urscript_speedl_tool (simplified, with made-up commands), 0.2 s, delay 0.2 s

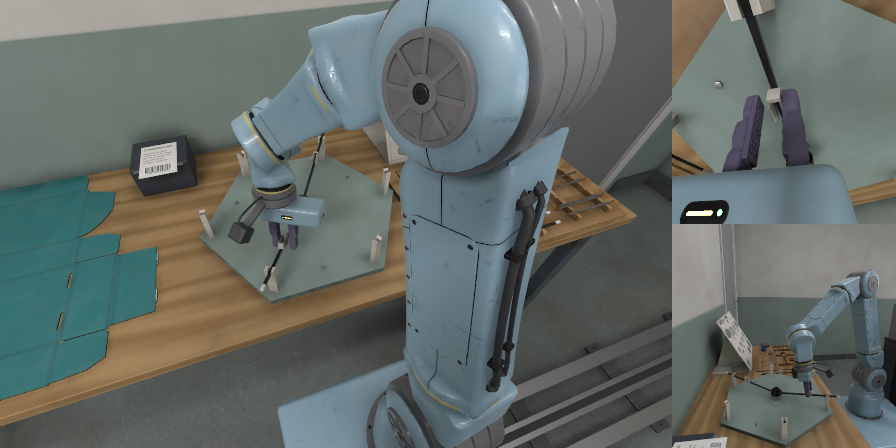R -99 449 360, -2 98 -18, -98 2 19, 19. Base. Camera 1267, 0 75 66, 100 0 0

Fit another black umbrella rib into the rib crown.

speedl(in_tool([-0.020, -0.055, -0.112, -0.03, 0.00, 0.16]), a=5)
rq_move(198)
set_base([0.000, 0.000, 0.00])
